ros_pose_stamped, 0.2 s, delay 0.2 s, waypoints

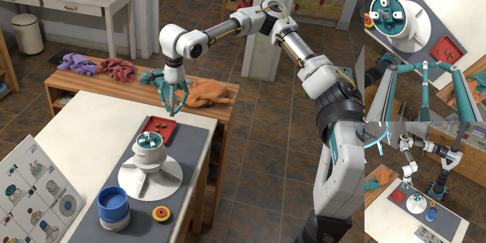R 557 -258 204, 0 0 -100, 16 -99 0, 8, tips 0 -12 198, 10 6 199, -7 4 198. Base. Camera 322 717 979, 15 -76 -63, -97 -23 4
pose: {position: {x: 0.5567, y: -0.2578, z: 0.2039}, orientation: {x: 0.997, y: 0.081, z: 0.001, w: 0.001}}
gripper: {position: 0.0085}
thumb: {thumb_x: 0.0000, thumb_y: -0.0117, thumb_z: 0.1985}
index: {index_x: 0.0103, index_y: 0.0060, index_z: 0.1989}
middle: {middle_x: -0.0072, middle_y: 0.0042, middle_z: 0.1976}
base: {forward: 0.0000, left: 0.0000, turn_left: 0.000}

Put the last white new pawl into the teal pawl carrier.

pose: {position: {x: 0.5724, y: -0.1559, z: 0.2466}, orientation: {x: 0.994, y: 0.107, z: 0.000, w: 0.000}}
gripper: {position: 0.0000}
thumb: {thumb_x: 0.0000, thumb_y: 0.0013, thumb_z: 0.1940}
index: {index_x: -0.0037, index_y: -0.0090, index_z: 0.1918}
middle: {middle_x: 0.0004, middle_y: 0.0003, middle_z: 0.1947}
base: {forward: 0.0000, left: 0.0004, turn_left: 0.000}
